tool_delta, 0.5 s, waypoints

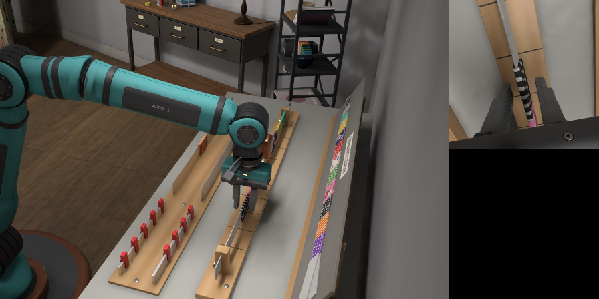R 68 739 930, 0 100 0, -96 0 29, 30. Camera 799, 1 53 85, 100 -2 0

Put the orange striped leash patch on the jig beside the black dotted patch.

R437544453
